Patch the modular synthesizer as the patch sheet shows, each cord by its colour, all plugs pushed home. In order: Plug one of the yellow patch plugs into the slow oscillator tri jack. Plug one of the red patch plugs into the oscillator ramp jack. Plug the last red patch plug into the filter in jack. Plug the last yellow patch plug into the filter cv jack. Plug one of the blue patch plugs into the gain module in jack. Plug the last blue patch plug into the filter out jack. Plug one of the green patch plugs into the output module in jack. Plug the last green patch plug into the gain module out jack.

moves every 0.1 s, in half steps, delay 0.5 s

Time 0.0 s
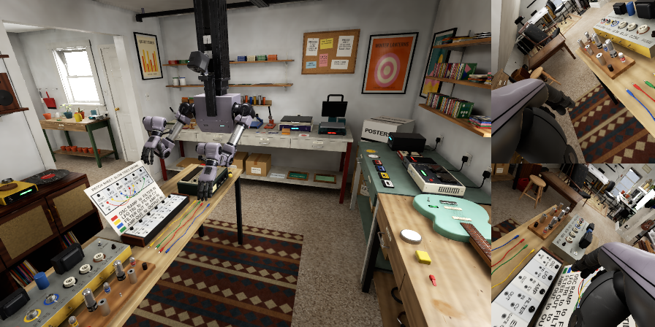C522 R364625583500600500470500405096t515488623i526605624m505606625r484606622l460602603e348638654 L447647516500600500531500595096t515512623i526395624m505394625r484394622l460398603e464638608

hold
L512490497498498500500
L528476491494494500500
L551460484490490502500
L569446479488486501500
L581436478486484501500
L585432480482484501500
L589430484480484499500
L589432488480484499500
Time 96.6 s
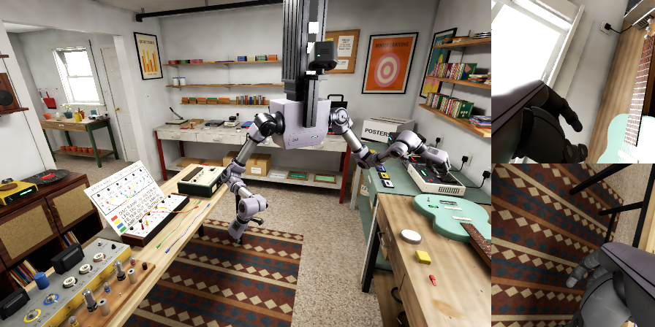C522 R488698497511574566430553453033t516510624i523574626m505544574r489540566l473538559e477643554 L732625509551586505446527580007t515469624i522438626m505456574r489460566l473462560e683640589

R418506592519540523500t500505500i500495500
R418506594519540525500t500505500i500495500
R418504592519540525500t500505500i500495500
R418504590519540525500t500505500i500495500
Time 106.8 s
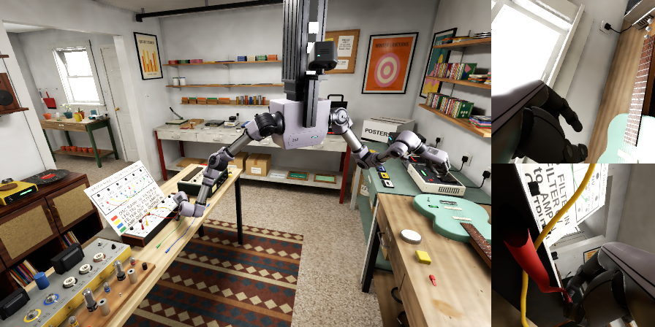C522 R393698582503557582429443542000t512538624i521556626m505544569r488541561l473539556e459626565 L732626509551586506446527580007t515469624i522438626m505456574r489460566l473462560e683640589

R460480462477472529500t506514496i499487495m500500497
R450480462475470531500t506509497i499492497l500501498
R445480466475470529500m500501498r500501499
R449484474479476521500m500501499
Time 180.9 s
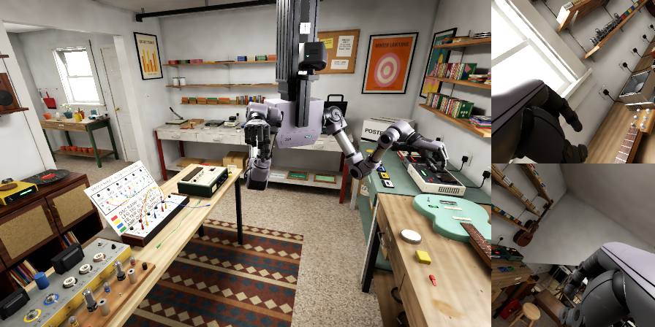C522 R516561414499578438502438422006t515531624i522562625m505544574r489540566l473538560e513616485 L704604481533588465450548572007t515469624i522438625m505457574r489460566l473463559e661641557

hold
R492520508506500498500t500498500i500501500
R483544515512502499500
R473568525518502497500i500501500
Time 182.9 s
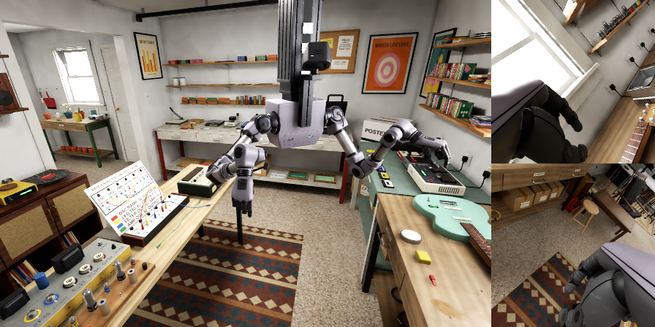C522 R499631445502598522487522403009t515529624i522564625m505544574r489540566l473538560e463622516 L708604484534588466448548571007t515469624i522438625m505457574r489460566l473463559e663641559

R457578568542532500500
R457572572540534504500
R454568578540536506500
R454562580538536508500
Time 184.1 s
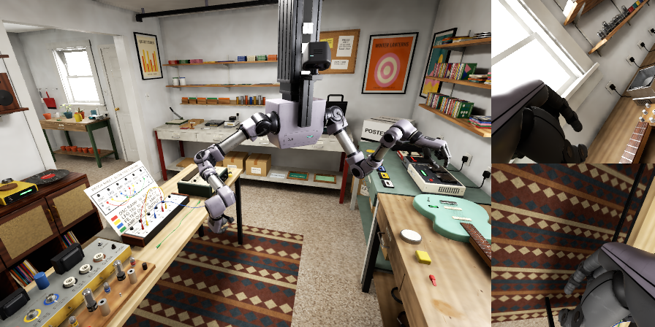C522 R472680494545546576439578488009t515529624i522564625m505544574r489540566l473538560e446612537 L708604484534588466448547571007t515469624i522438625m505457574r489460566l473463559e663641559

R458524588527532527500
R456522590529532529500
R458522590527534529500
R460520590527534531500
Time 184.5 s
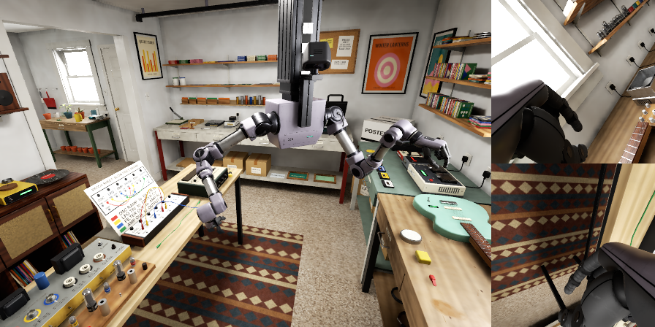C522 R463688514559536572429566525009t515529624i522564625m505544574r489540566l473538560e443610543 L707604484534588466448547571007t515469624i522438625m505457574r489460566l473463559e663641559

R458518590527534531500
R462518588525532531500
R462518590523532533500
R462516590523532533500
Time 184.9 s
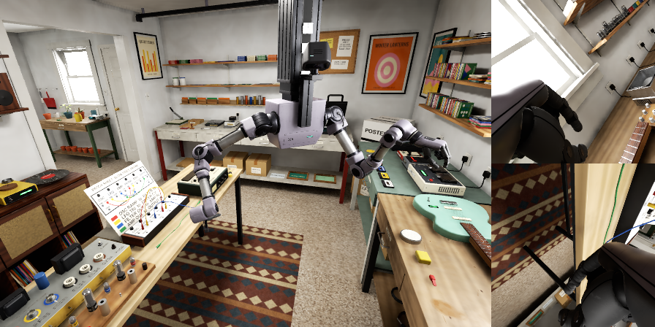C522 R454693533569535563428541556009t515529624i522564625m505544574r489540566l473538560e441608549 L707604484534588466448547571007t515469624i522438625m505457574r489460566l473463559e663641559

R462514590523534533500
R468510587521532529500
R472508579519528527500
R475506577517526527500
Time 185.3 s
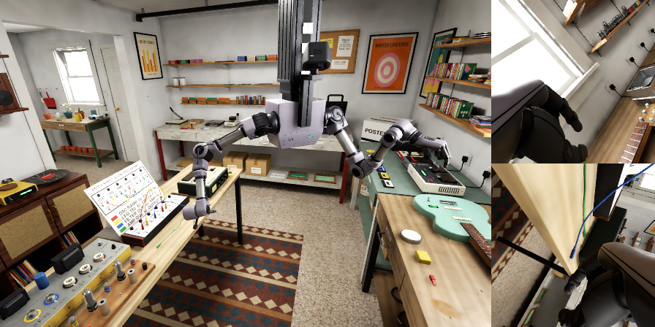C522 R445697553575541551440512579009t515529624i522564625m505544574r489540566l473538560e441608556 L707604484534588466448547571007t515469624i522438625m505457574r489460566l473463559e663641559

R477504573517524525500
R481502559513518521500
R488504542509514514500
R493502520506508508500
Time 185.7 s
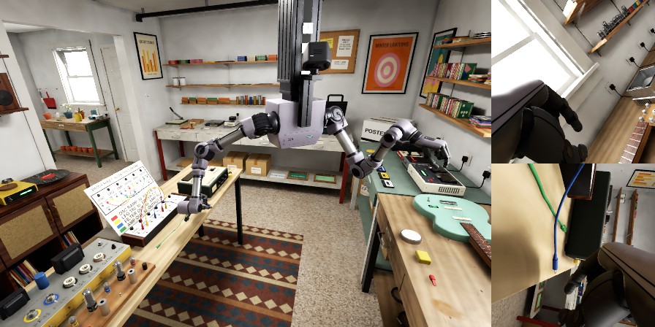C522 R437701572576552540462486591009t515529624i522564625m505544574r489540566l473538560e441609563 L707604484534588466448547571007t515469624i522438625m505457574r489460566l473463559e663641560

hold
R500500500
hold
hold
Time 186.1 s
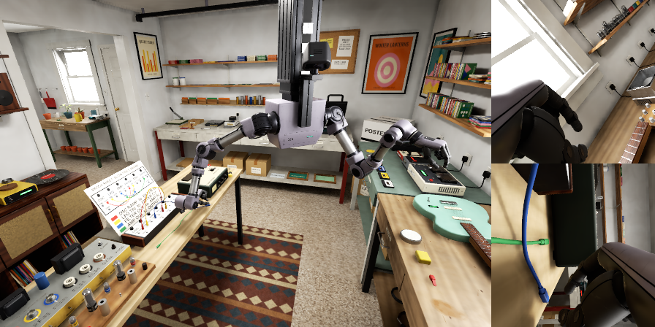C522 R433702586572560534481471594009t515529624i522564625m505544574r489540566l473538560e442610569 L707604484534588466448547571007t515469624i522438625m505457574r489460566l473463559e663641559

hold
R498516500
R498534498500498500500
R502538498
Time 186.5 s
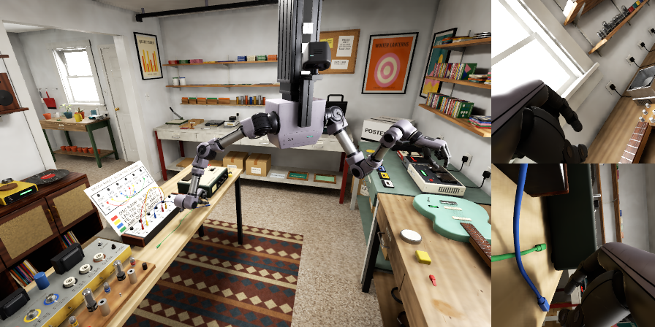C522 R432702587572561533484469594009t515529624i522564625m505544574r489540566l473538560e443611570 L707604484534588466448548571007t515469624i522438625m505457574r489460566l473463559e663641559

R502530500
R500518500
hold
hold
Rt505497501
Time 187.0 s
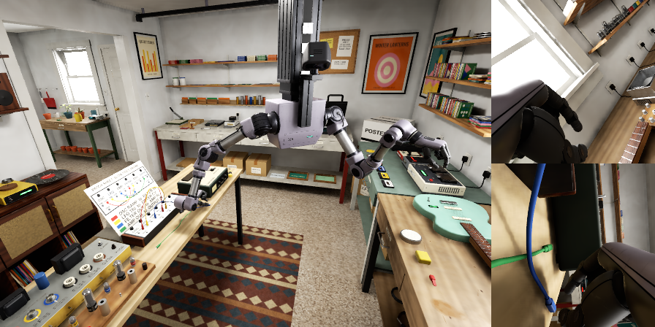C522 R432706587572561533483469594009t515529624i522564625m505544574r489540566l473538560e446616569 L707604484534588466448548571007t515469624i522438625m505457574r489460566l473463559e662641559

Rt504499501i500499500
Rt504503501i500495500
Rt503503501
Rt503503501i499495500
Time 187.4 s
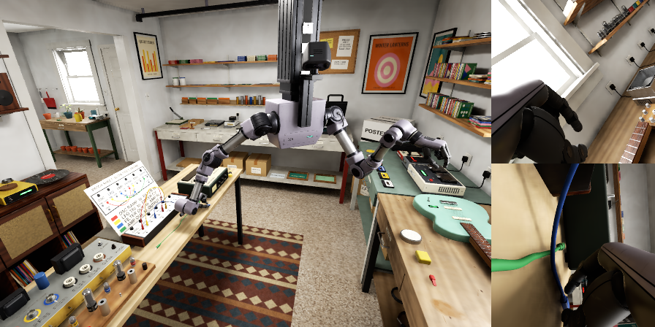C522 R432709587572561533483469594007t512531623i522564625m505544574r489540566l473538560e450622568 L707604484534588466448548571007t515469624i522438625m505457574r489460566l473463559e662641559

Rt503505500i499495500
Rt504505500i500495500
Rt503505500i499495500
Rt503501500i500498499
Rt503505498i499494497m500500499r500500499l500500499
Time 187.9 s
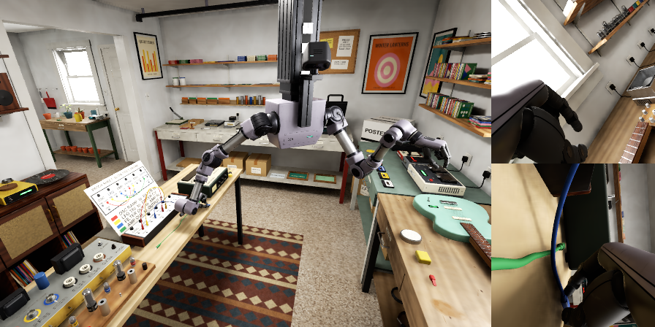C522 R432709587572561533483469594003t512533624i522559626m505544574r489540566l473538560e450622568 L707604484534588466448548571007t515469624i522438625m505457574r489460566l473463559e663641559

Rt503507497i499492496m500500497r500500497l500500497
Rt503508498i499492497
Rm500500497r500500497
Rm500500497r500500497l500500498
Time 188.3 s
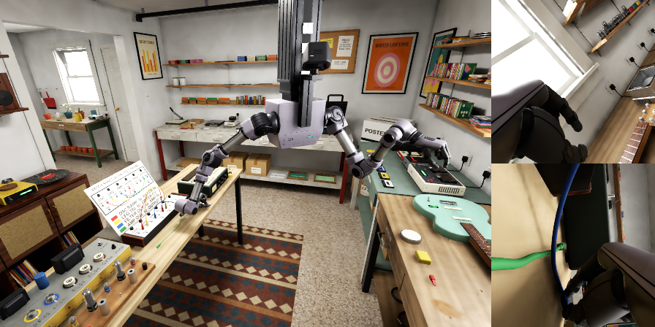C522 R432709587572561533483469594000t512536625i521556626m505544574r489540566l473538560e450622568 L707604484534588466448548571007t515469624i522438625m505457574r489460566l473463559e663641559

Rm500500497l500500498
Rt503506498m500500497r500500497l500500498
R500500500m500500497l500500498
R494484500500494502500
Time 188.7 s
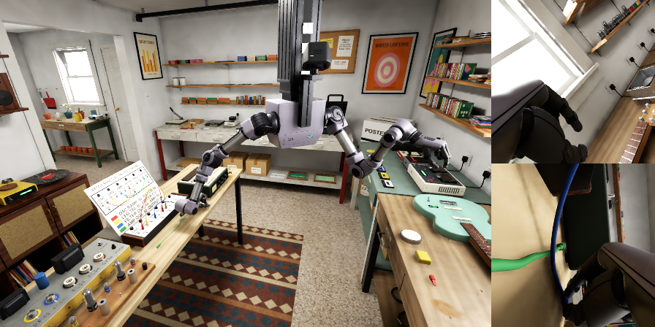C522 R432710587572561534483469593000t512537624i521555625m505544572r489540563l473538557e450622568 L707604484534588466448548571007t515469624i522438625m505457574r489460566l473463559e663641559

R484468499502486504500t502505499i499494498m500501498r500501499l500501498
R462464500508472506500
R446472500510458510500t502505499i500496499r500502500l500501500
R442476499511452513500m500499501r500501501
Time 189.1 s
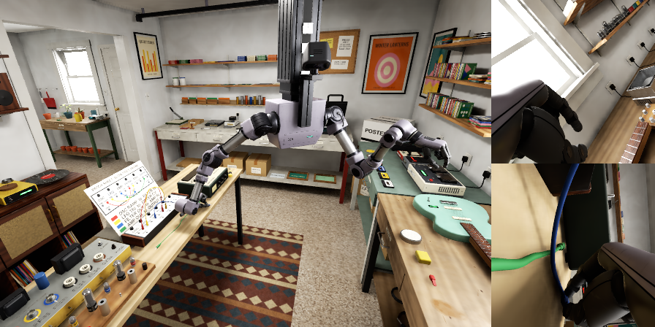C522 R432709587572561534483469593000t512537624i521555625m505544568r489540560l473538555e450622568 L707604484534588466448548571007t515469624i522438625m505457574r489460566l473463559e663641559

R438474501511450513500t501505499m500499502l500500501
R438474503511450513500t501505498i500494498
R438474503513450515500t501506498i500493498
R440476505513450515500t501507498i499492497m500500499r500500499
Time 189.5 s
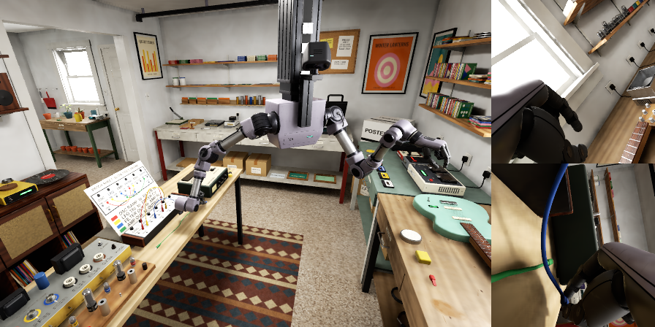C522 R425703588562563547469464588000t513537624i521555625m505545565r488541559l473539553e446615569 L707604484534588466448548571007t515469624i522438625m505457574r489460566l473463559e663641559

R444480505511452513500t501508498m500501498l500500499
R456494504508464508500t502508498r500501498
R470506505506478506500l500501499
R488508503
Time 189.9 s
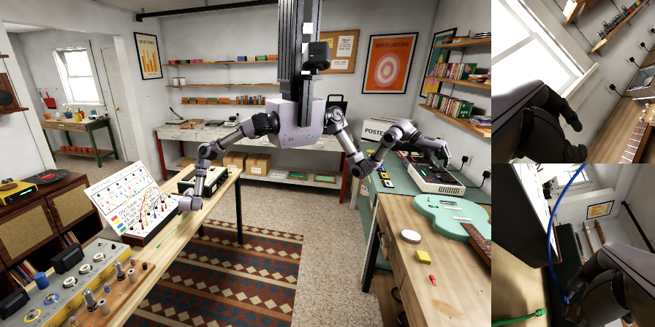C522 R410698589534562571443453568000t513537624i521555626m505544567r488542560l473539554e444612571 L707604484534588466448548571007t515469624i522438625m505457574r489460566l473463559e663641559

hold
R498502500500498500500t503507498i500494498m500500499
Rt502505499i500496499m500499500r500499501
Rm500499502r500499502l500499501
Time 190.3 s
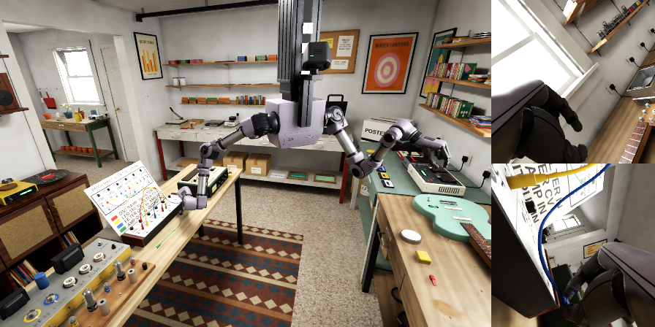C522 R398695590506558581430444545000t512537624i521554625m505545565r488542558l473539553e446613577 L707604484534588466448548571007t515469624i522438625m505457574r489460566l473463559e663641559

hold
Rm500500502l500499502
R500500502
R498500502
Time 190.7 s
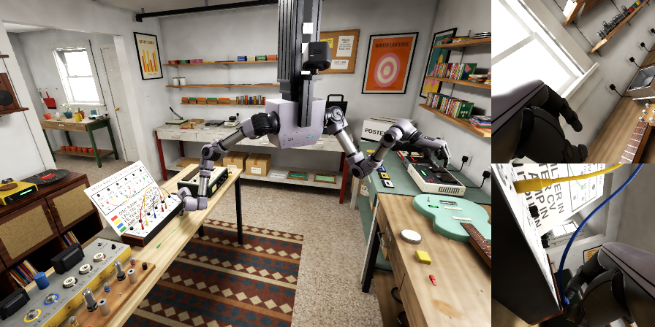C522 R397695590503557582429443542000t512537624i521555626m505545565r488543557l472540553e448616577 L707604484534588466448548571007t515469624i522438625m505457574r489460566l473463559e663641559

hold
hold
hold
R498508500500500502500
R496514500
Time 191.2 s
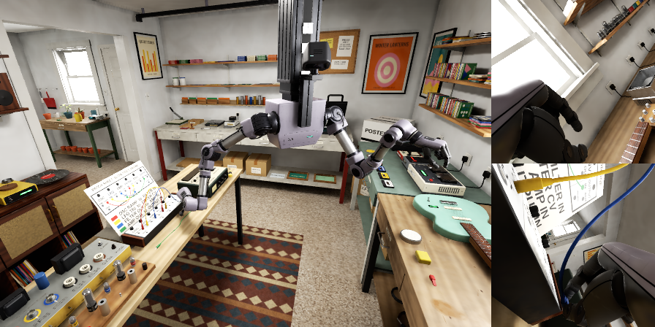C522 R397696590503557582429443542000t512537624i521555626m505544567r488542559l473539554e448616577 L707604484534588466448548571007t515469624i522438625m505457574r489460566l473463559e663641559

R498514502
R496510502
R500508500498500500500t503503499m500500501r500499501
Rr500499502
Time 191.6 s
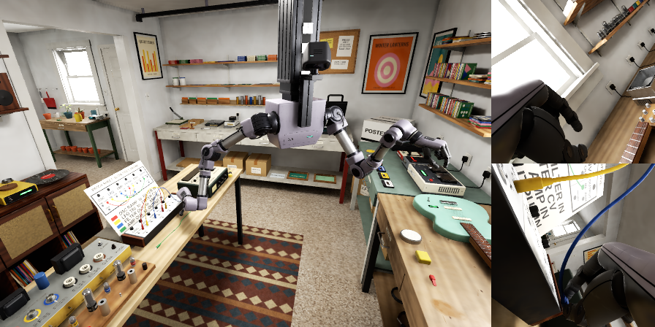C522 R397696591503557582429443542000t512537624i521555626m505544567r488542559l473539555e448616577 L707604484534588466448548571007t515469624i522438625m505457574r489460566l473463559e663641559

Ri500495498m500500501l500500501
Rm500500501
hold
R500500500t501504499i499493498m500500501r500500501
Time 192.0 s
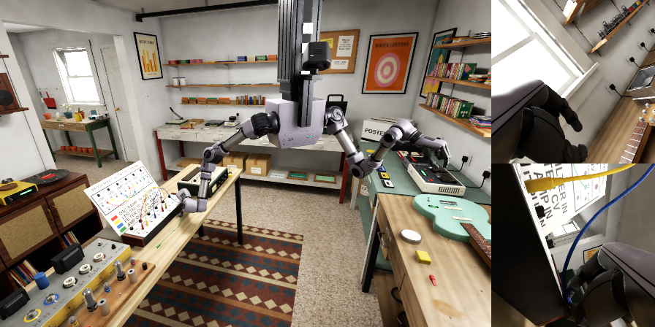C522 R396698591503557582430443542000t511538624i521556626m505544567r488542559l473539555e450620577 L707604484534588466448548571007t515469624i522438625m505457574r489460566l473463559e663641559

R504488498500496502500t501509498i499488496r500501500
R506476496500492504500t502514495i498483493m500500498r500501498l500500498
R502476498500480510500t502511496i499488495m500500497
R496482498499468516500t504513496i499488495m500500497r500501497
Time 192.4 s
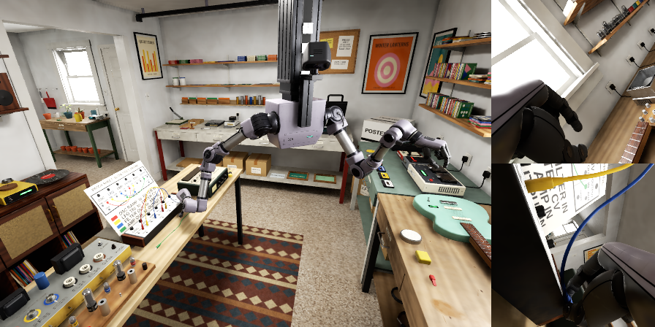C522 R396698591503558582430443543000t512538624i521556626m505544569r489541561l473539555e450620577 L707604484534588466448548571007t515469624i522438625m505457574r489460566l473463559e662641559

R496488500499462518500t506514495i499487494m500500497r500501497l500501498
R492490498499460518500t506516495i499486494m500500497
R490490500497460518500r500501498l500501498
R492492500497462516500m500501498
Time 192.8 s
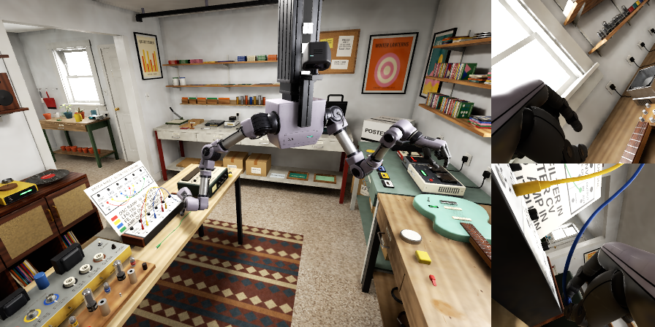C522 R396695590497558582429441539000t510538624i521554626m505544568r488542560l473539555e448616578 L707604484534588466448548571007t515469624i522438625m505457574r489460566l473463559e663641559

R494492502499468514500i499485493
R496494502499478512500
R496498502500488506500
R498500500t506513496i499488495
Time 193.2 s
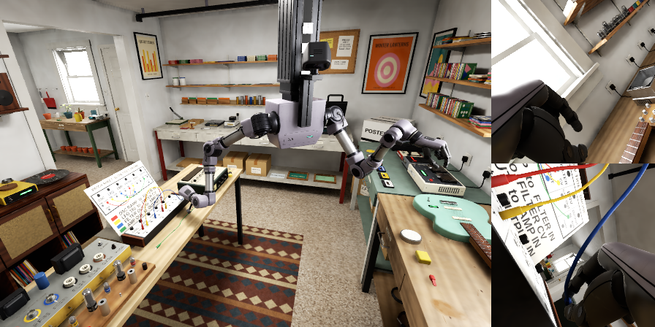C522 R394692589466556575429432519000t510538624i521554625m505544564r488543557l472540552e449613587 L707604484534588466448548571007t515469624i522438625m505457574r489460566l473463559e663641559

Rt506508498i500492497r500500499l500501499
Rt506507498i500494498
Rt505507498m500500501r500499500l500500501
Rr500499501
